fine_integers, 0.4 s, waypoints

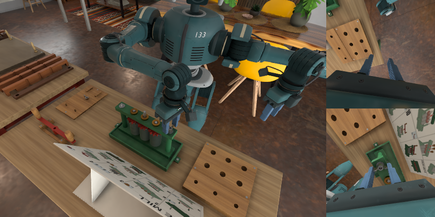R 473 78 991, 1 -1 -100, 92 -40 1, 37. L 308 385 1030, 1 0 -100, -77 64 -1, 41. Base. Camera 846 181 1475, -66 -24 -72, -38 92 5
47275,7822,99067,26157,17174,95,3687,30793,38516,103017,-13322,28317,-35,4087,0,0,0

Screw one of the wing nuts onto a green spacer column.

47340,7940,99067,26231,17221,123,4876,30794,38523,103017,-13322,28317,-36,4087,-8,-16,0
